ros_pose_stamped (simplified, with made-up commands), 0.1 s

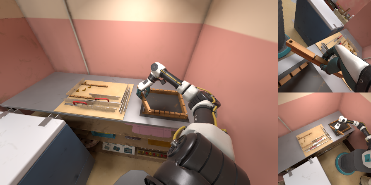R 415 -478 144, -1 2 -100, 50 87 2, 13, tips 15 32 124, 23 60 125, 6 60 125, -10 43 56, -22 42 51. Base. Head -45 38. Camera 66 -68 630, 53 -56 -64, -71 -70 2
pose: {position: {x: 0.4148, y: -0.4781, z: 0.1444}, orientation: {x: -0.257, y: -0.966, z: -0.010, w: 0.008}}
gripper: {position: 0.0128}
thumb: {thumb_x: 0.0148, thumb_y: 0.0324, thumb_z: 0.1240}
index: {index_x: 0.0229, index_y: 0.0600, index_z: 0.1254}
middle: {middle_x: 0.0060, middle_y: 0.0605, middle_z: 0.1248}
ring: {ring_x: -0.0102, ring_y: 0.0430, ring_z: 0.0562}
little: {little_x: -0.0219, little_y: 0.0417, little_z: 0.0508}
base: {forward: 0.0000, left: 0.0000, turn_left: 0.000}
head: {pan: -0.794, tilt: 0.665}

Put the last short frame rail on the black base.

pose: {position: {x: 0.4346, y: -0.5100, z: 0.1445}, orientation: {x: -0.336, y: -0.942, z: -0.011, w: 0.007}}
gripper: {position: 0.0000}
thumb: {thumb_x: 0.0172, thumb_y: 0.0512, thumb_z: 0.1178}
index: {index_x: 0.0213, index_y: 0.0488, index_z: 0.1214}
middle: {middle_x: 0.0055, middle_y: 0.0528, middle_z: 0.1213}
ring: {ring_x: -0.0106, ring_y: 0.0425, ring_z: 0.0560}
little: {little_x: -0.0212, little_y: 0.0408, little_z: 0.0515}
base: {forward: 0.0002, left: 0.0000, turn_left: 0.000}
